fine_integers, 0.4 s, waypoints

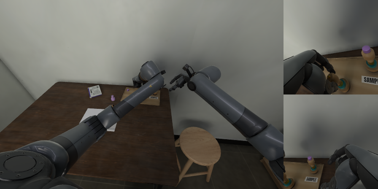R 699 51 142, -9 62 -78, 100 3 -8, 31, tips 17 13 124, 26 79 125, 6 44 75, -13 40 67. L 661 232 92, 1 0 -100, -61 -80 0, 9, tips 16 -28 123, 25 -63 125, 6 -45 63, -14 -43 56. Base. Head 21 41. Camera 129 28 552, 70 26 -66, 35 -94 0
69899,5124,14218,-18018,-18084,-5381,3149,1705,1340,12364,2647,7909,12499,560,4369,7497,-1308,3994,6677,66129,23240,9196,29762,-10046,134,904,1639,-2826,12332,2493,-6267,12460,560,-4492,6324,-1359,-4323,5641,0,0,0,3597,7216

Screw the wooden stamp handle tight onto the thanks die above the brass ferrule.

69880,5211,14223,-18025,-18091,-5376,3182,1713,1316,12363,2640,7931,12500,560,4345,7518,-1308,3992,6613,66057,23422,8678,22747,-21532,50,0,2389,-5950,11117,2244,-3336,11028,560,-4443,6359,-1346,-4283,5638,3,0,6,3622,7201
